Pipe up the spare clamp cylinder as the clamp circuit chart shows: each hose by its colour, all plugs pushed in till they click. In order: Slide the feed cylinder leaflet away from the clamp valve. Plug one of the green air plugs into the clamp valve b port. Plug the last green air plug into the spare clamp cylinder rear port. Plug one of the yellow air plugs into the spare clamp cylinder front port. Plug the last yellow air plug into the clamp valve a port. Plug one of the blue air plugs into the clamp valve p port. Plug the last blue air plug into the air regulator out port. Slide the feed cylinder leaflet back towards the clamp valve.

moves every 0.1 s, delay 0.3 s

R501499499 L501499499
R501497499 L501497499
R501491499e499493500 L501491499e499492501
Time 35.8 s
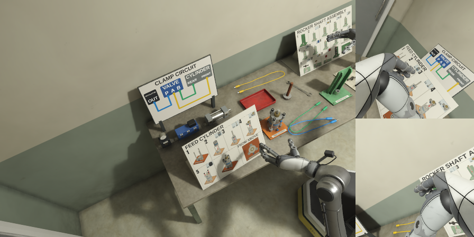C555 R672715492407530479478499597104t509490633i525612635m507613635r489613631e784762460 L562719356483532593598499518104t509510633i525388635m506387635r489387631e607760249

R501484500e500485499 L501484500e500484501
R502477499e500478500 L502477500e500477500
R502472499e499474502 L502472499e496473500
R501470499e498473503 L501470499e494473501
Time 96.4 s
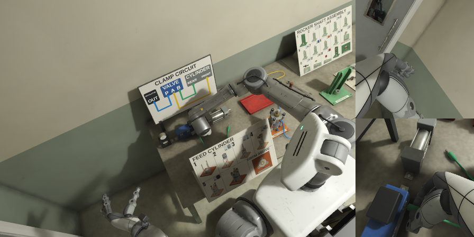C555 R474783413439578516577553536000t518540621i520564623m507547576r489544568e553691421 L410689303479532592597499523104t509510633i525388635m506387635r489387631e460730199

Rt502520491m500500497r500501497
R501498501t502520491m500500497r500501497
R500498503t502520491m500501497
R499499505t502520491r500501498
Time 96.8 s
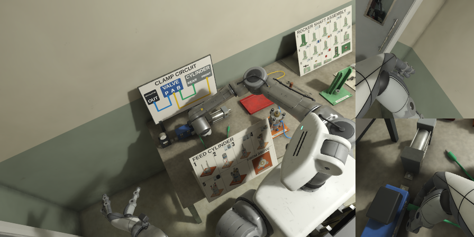C555 R474783413439578516577553536000t518540621i519564623m507547572r489544564e553691421 L410689303479532592597499523104t509510633i525388635m506387635r489387631e460730199

R498499507t502520491
R497499509t502520491r500502499
R496499510t502520492
Rt502520492
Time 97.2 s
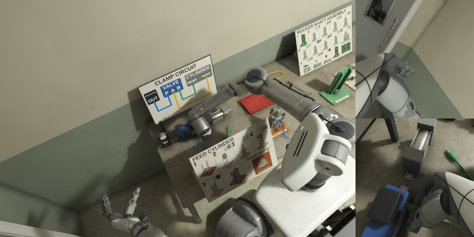C555 R474783414440578516577553536000t518540621i519564623m507548568r489545561e553691421 L410689303479532592597499523104t509510633i525388635m506387635r489387631e460730199

Rt502520492
R500498504t502521491
R501498502t502521491
R501499501t502521491
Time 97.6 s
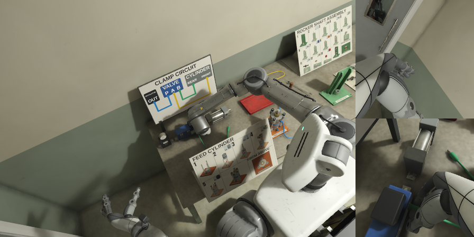C555 R473783415440578516577553536000t518540621i519564623m507548568r489547560e553691421 L410689303479532592597499523104t509510633i525388635m506387635r489387631e460730199

Rt502521491
Rt502521491
Rt502521491
Rt502521491
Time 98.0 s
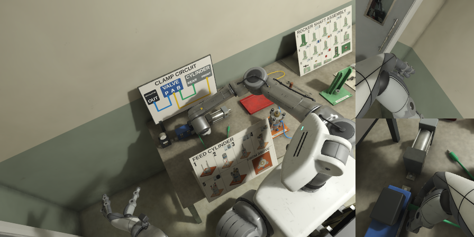C555 R473783415439578516577553536000t518540621i519564623m507548568r489547560e553691421 L410689304479532592597499523104t509510633i525388635m506387635r489387631e460730199

R501498500t502521491
R502498499t502521491
R502499498t502521491
Rt502521491
Rt502521491
Rt502521491
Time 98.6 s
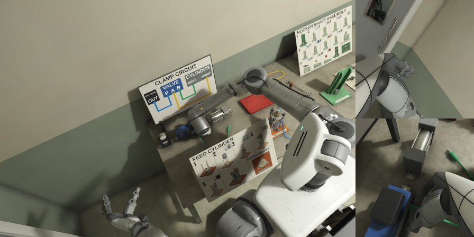C555 R473783415439578516577553536000t518540621i519564623m507548568r489547560e553691421 L410689304479532592597499523104t509510633i525388635m506387635r489387631e460730199

Rt502517493i503483491
R502499499t501506498i501493497
R501498500t500499500i499500500
R501498500500500501500
R501499500t500499500i499500500
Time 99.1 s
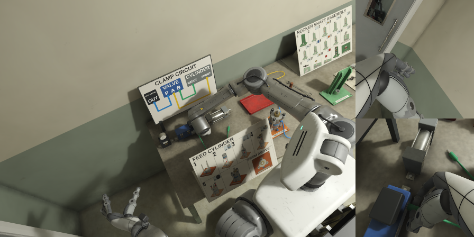C555 R474783414439578516577553536000t518540621i522564623m507548568r489547560e553691421 L410689304479532592597499523104t509510633i525388635m506387635r489387631e460730199

Ri500500499
R501499500t500498499i500502499
R503496500t499493499i499505499m500499503r500499503
R505492501t499492500i499506500m500499506r500499505
